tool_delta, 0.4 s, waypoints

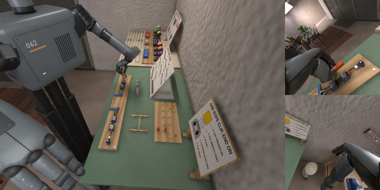R -164 262 106, 0 100 0, 88 0 -47, 96, tips 17 -13 122, 29 106 123, 6 107 125, -18 107 121. L -156 659 987, 1 100 0, 99 -1 -12, 13, tips 16 -31 124, 25 -62 125, 6 -60 125, -13 -42 57. Base. Camera 794, 1 68 73, 100 -2 0

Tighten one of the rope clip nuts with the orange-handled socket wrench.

R499500500 L500500476500500484516t501508500i500493500m500489500r500501505 B500500499
